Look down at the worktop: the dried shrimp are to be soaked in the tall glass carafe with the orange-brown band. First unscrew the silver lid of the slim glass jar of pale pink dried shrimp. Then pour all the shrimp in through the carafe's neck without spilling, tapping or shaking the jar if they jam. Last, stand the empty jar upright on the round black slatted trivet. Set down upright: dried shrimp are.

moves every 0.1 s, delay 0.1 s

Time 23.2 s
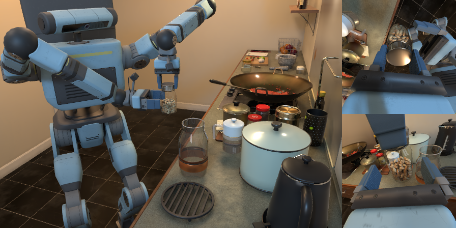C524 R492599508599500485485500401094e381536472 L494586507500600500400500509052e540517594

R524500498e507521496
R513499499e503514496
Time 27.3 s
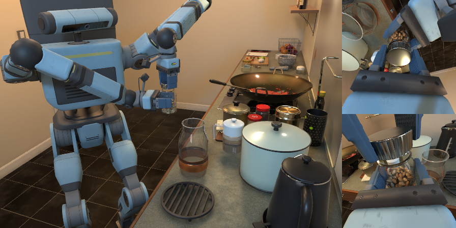C524 R499599507599499485485500401062e382543470 L494585507500600500439500579052e532507595

L501498500499499500500
hold
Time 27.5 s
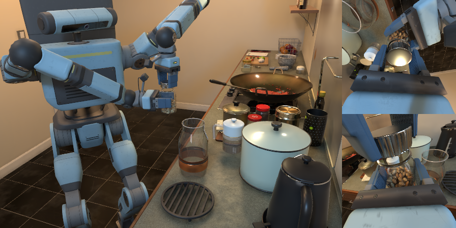C524 R499599507599499485485501401062e382543470 L494584507500600500437500577052e533507595

L500500500500500500500
hold
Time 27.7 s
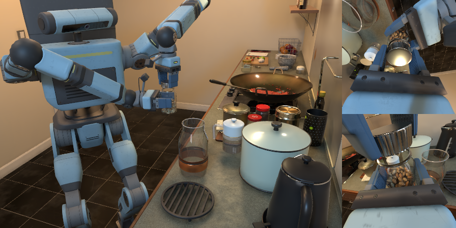C524 R499599507599500485485500401062e382543470 L494584507500600500436500577052e533507595

hold
hold
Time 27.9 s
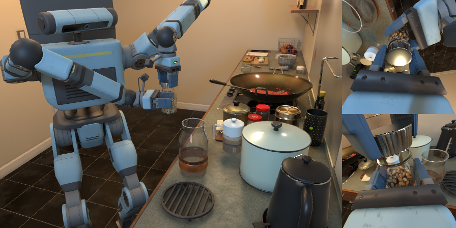C524 R499599507599499485485501401062e382543470 L494584507500600500436500577052e533507595

L500489500
L501478502
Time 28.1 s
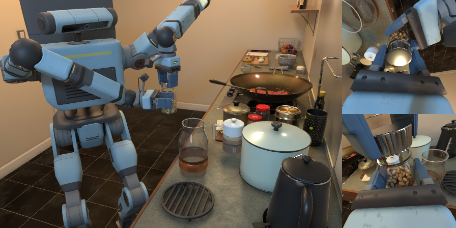C524 R499599507599499485485501401062e382543470 L494583507500600500436500577052e532507596

L506474507
L514476515
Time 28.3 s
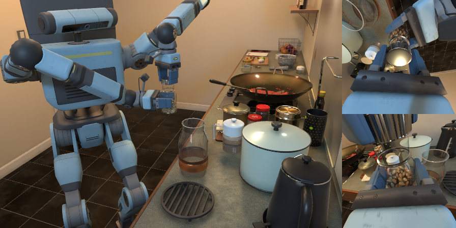C524 R499599507599499485485500401062e382543470 L495578508500600500437500577052e532506599

R505500499504500500500 L526485525
R510500498508500500500 L535494533e517522542
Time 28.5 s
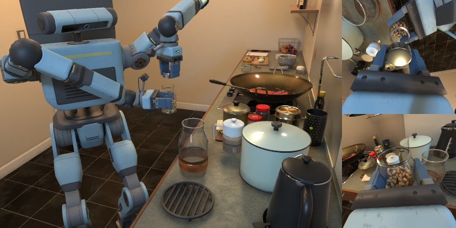C524 R499599507599500485485501401062e382544470 L499572512500600499437501577052e535508607

R514499496512500499500 L538498536e518529544
R517499494516500498500 L536499534
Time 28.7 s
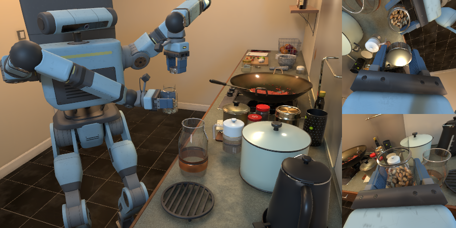C524 R501599506599500485485509402062e383547469 L508572519500600499437500577052e539515617

R518498493517500497500 L527499527
R518498493517500497500 L518499519
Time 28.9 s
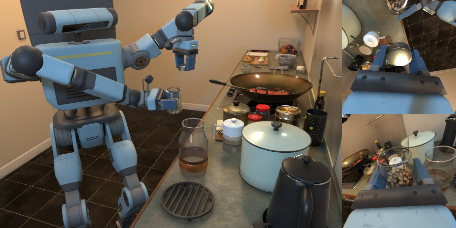C524 R507598504599500485485525404062e383553468 L517571528499600499437500577052e542520625

R517500494518500498500 L510500510
R516501495518500498500e504522499
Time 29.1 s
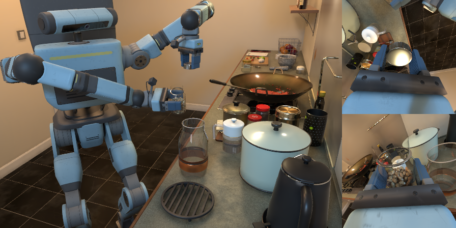C524 R510598503599500485486535408062e384559467 L519571530500600499437500577052e543523628

R515501495517500498500
R515502495517500498500
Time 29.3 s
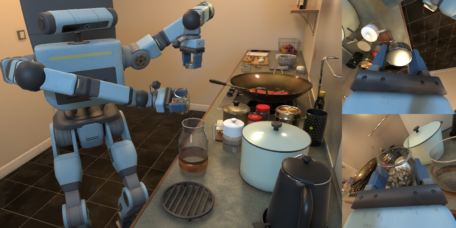C524 R513599501599500485487548413062e385563467 L519571530500600500437500577052e542523628

R514503495518500498500
R514504495518500497500
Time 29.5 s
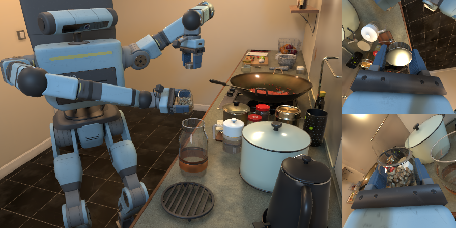C524 R517599500599500485488560421062e385569467 L519571530500600500437500577052e542523627

R514503495517500497500
R513503495516500498500
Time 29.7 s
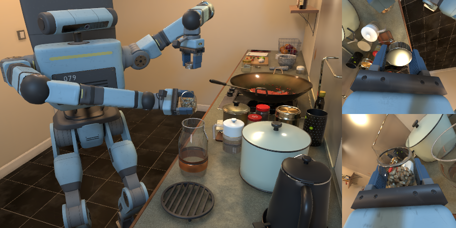C524 R520600499599500485489570430062e386576467 L519571530500600500437500577052e542523627

R511503496513500499500
R507501498509500499500
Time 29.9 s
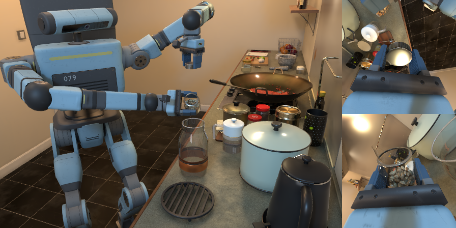C524 R524601497599500485491580440062e387580468 L519571530500600500437500577052e542523627

R503500500505500499500
hold
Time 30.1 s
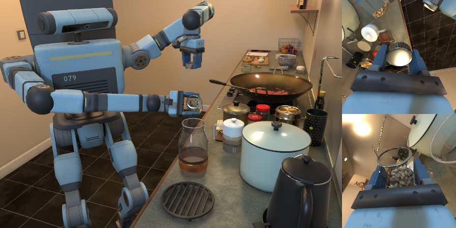C524 R524601497599500485491582443062e387582468 L519571530500600500437500577052e542523627

R500500500
hold
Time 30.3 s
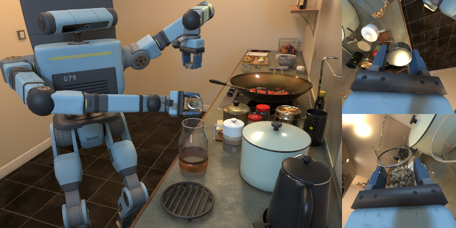C524 R524601497599500485491582444062e387582468 L519571530500600500437500577052e542523627

hold
hold
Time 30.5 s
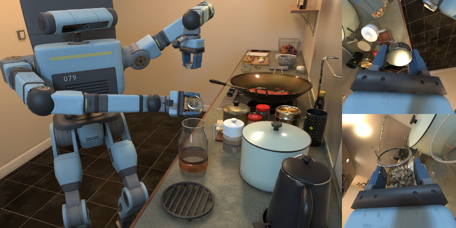C524 R524601497599500485491582444062e387582468 L519571530500600500437500577052e542523627

R500499499504500499500
R499500497509500499500
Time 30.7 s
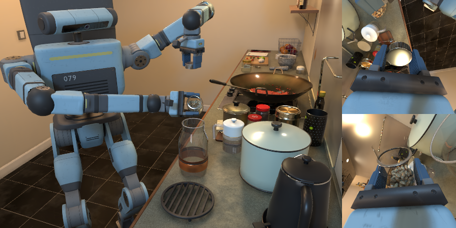C524 R524601497599500485492583444062e387583468 L519571530500600500437500577052e542523627

R499501495513500498500e495513498
R499500495516500498500
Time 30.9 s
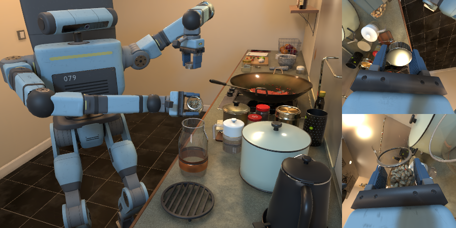C524 R524601496599500485493587452062e386586468 L519571530500600500437500577052e542523627

R499499496518500498500
R500497497519500498500
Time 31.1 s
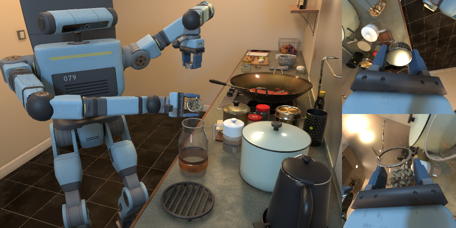C524 R524602495599500485495594467062e385590468 L519571530500600500437500577052e542522627

R500495497518500497500
R499495497518500497500
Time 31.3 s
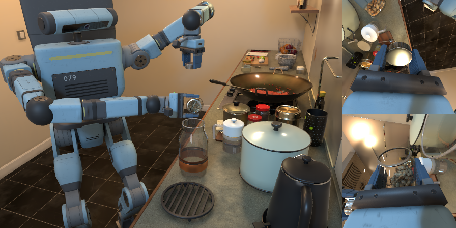C524 R524601495599500485496597478062e384594468 L519571530500600500437500577052e542522627

R499495498517500498500
R500494498516500498500
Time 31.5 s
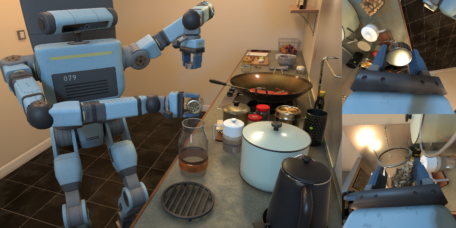C524 R524599494599500485499600494062e384597468 L519571530500600500437500577052e542522627

R500495498514500498500
R499495497512500498500
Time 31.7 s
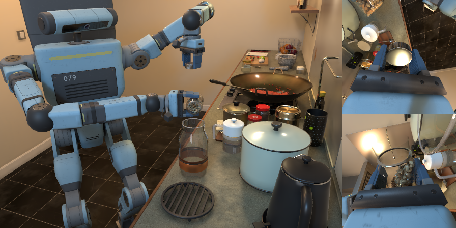C524 R524599493599500485501600503062e383600469 L519571530500600500437500577052e542522627

R499496497512500498500
R499496497512500499500e498504500
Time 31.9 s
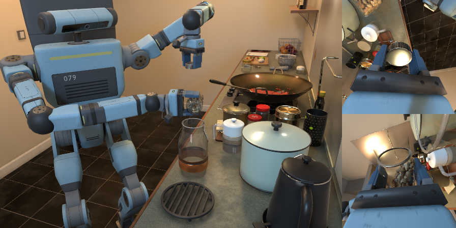C524 R524598493599500485502599513062e383602469 L519571530500600500437500577052e542522627

R500496497512500499500e499504501
R500496497512500498500e499507502
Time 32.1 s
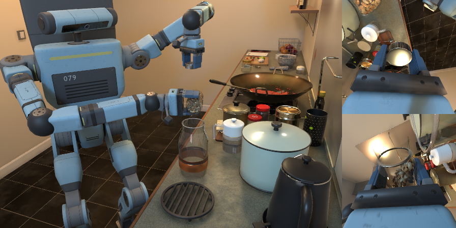C524 R524597492599500485503597522062e382603469 L519571530500600500437500577052e542522627

R499497496512500498500e499509502
R499496495512500499500
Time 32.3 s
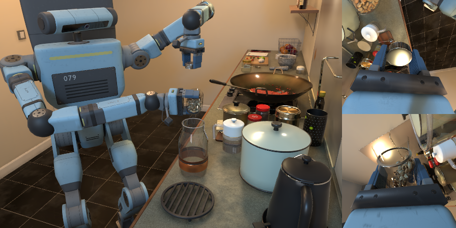C524 R524596491599500485505595531062e382605470 L519571530500600500437500577052e542522627

R499497496512500499500 L500499500
R499497496512500498500
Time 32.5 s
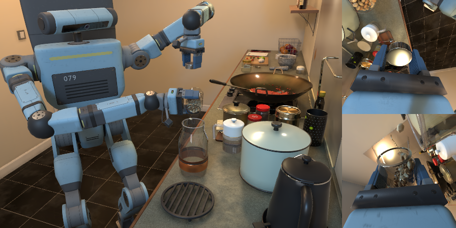C524 R523595490599500485506591540062e382606470 L519571530500600500437500577052e542523627

R499497495512500498500
R500497494512500498500
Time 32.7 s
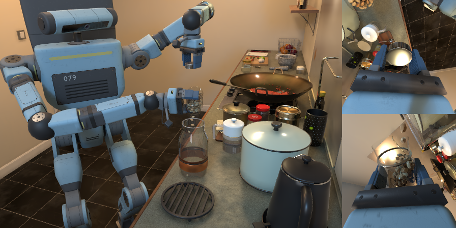C524 R523595489599500485508587548062e381609471 L519571530500600500437500577052e542522628

R500497495512500499500
R499497495512500499500
